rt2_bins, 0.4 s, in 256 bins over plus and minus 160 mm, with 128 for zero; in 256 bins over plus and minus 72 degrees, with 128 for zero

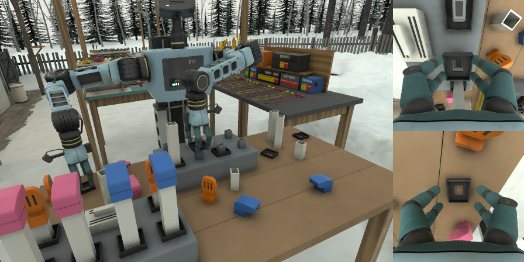R 337 -485 45, 0 0 -100, -97 -26 0, 63, tips 19 -40 131, 19 40 131, -19 40 131, -19 -40 131. L 454 -87 139, 0 1 -100, 100 0 0, 44, tips 19 29 130, 19 -32 131, -19 -31 131, -19 30 130. Base. Camera 1124 -362 505, -85 34 -40, 39 92 -4

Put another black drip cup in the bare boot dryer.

0 128 128 112 128 128 128 134 128 132 128 128 124 128 128 124 128 128 132 128 129 128 111 128 128 128 187 128 137 134 128 117 140 128 117 141 128 139 140 128 128 128
